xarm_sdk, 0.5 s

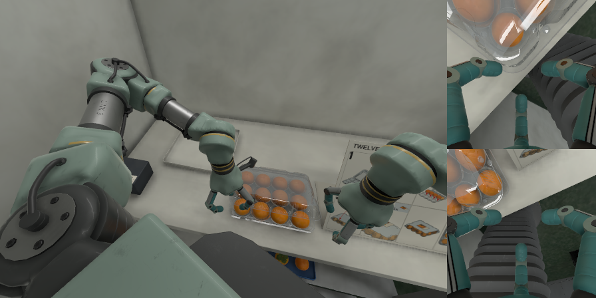R 420 -58 160, 1 0 -100, -50 -87 0, 57, tips 0 -37 138, 32 18 138, -32 18 138. L 317 206 102, -3 -23 -97, 16 -96 22, 56, tips 0 36 137, 31 -18 137, -31 -18 137. Base. Head 39 46. Camera 89 53 624, 54 43 -72, 62 -78 0
right.set_servo_cartesian([419.8, -58.1, 160.5, -180.0, -0.5, -30.0])
right.set_gripper_position(343)
right.move_thumb(0.0, -36.9, 137.9)
right.move_index(31.9, 18.4, 137.9)
right.move_middle(-31.8, 17.8, 137.9)
left.set_servo_cartesian([317.2, 205.5, 102.2, 167.4, 3.6, 8.5])
left.set_gripper_position(334)
left.move_thumb(0.0, 36.3, 137.0)
left.move_index(30.8, -17.8, 136.9)
left.move_middle(-30.9, -18.2, 137.0)
base.move(0.0, 0.0, 0.0)
head.move(38.6, 45.8)

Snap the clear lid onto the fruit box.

right.set_servo_cartesian([419.8, -58.4, 160.3, -179.9, -0.4, -30.0])
right.move_thumb(0.0, -37.0, 137.9)
right.move_index(31.3, 18.1, 137.9)
right.move_middle(-31.2, 17.4, 137.5)
left.set_servo_cartesian([305.1, 199.2, 68.2, 168.5, 3.8, 8.6])
left.move_thumb(0.0, 36.5, 137.5)
left.move_index(31.8, -16.9, 137.0)
left.move_middle(-31.2, -18.4, 137.1)
head.move(38.5, 45.7)
